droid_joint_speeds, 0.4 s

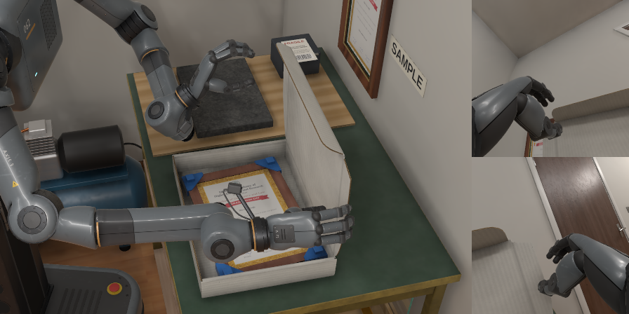R joints 20 33 -15 76 22 4 71, 754 -302 1096, 70 65 -29, 70 -53 48, 48, tips 17 14 124, 26 79 124, 6 79 124, -15 79 121. L joints 35 27 -69 89 -82 -99 121, 564 53 1172, 98 22 1, 7 -30 -95, 48, tips 16 -15 123, 26 -79 125, 6 -79 125, -15 -79 121. Torso joints 780. Camera 650 -1255 2077, -6 74 -67, 100 9 0

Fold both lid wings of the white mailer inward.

[0.00, 0.00, 0.00, -0.01, 0.00, 0.00, 0.00, 0.50, 0.000, 0.000, 0.000, 0.000, 0.000, 0.000, 0.000, 0.000, 0.000, 0.000, 0.000, 0.000, -0.31, 0.21, 0.19, 0.38, 0.30, 0.15, 0.49, 0.50, 0.000, 0.000, 0.000, 0.000, 0.000, 0.000, 0.000, 0.000, 0.000, 0.000, 0.000, 0.000, 0.000]
